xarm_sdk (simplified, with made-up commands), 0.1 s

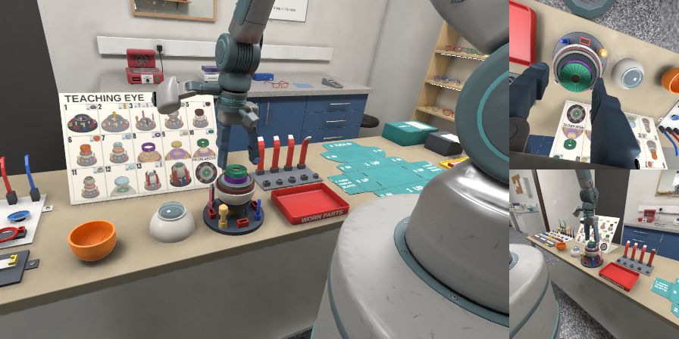R 524 121 166, 0 8 -100, 2 100 8, 69. Base. Camera -77 342 481, 79 -40 -46, -41 -91 8
arm.set_servo_cartesian([524.3, 120.9, 166.2, 175.4, -0.2, 179.0])
arm.set_gripper_position(648)
base.move(0.0, 0.0, 0.0)

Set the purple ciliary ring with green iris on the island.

arm.set_servo_cartesian([524.4, 120.9, 161.8, 175.7, -0.2, 179.0])
base.move(0.2, -0.2, 0.0)
